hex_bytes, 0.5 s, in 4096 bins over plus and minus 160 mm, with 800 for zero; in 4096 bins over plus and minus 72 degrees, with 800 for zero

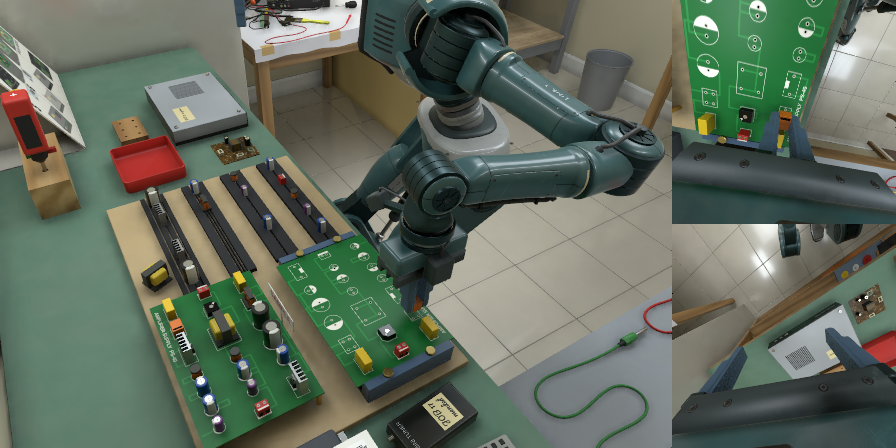R -219 437 1245, 0 100 0, 15 0 -99, 110. L 115 581 501, -1 100 0, 87 1 49, 14. Base. Camera 656, 0 66 75, 100 0 0

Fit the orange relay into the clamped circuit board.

8008008008008008000007F3814815800800800FFF800800800
